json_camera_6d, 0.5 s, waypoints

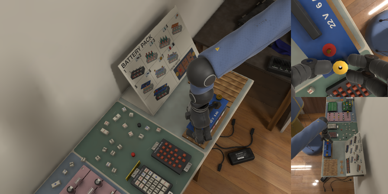R 205 131 1099, 9 55 83, 27 79 -55, 24, tips 0 -24 159, 15 23 160, -15 22 160. Base. Camera 1092, -9 -54 -83
{"arm": {"position": [0.205, 0.131, 1.099], "rotation": [0.959, -0.275, 0.073, 0.269, 0.790, -0.551], "gripper": 0.024, "thumb": [0.000, -0.024, 0.159], "index": [0.015, 0.023, 0.160], "middle": [-0.015, 0.022, 0.160]}, "base": [0.000, 0.000, 0.000]}

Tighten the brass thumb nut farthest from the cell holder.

{"arm": {"position": [0.204, 0.133, 1.098], "rotation": [0.461, -0.765, 0.449, 0.882, 0.343, -0.322], "gripper": 0.024, "thumb": [0.000, -0.024, 0.159], "index": [0.015, 0.023, 0.160], "middle": [-0.015, 0.023, 0.160]}, "base": [0.000, 0.000, 0.000]}
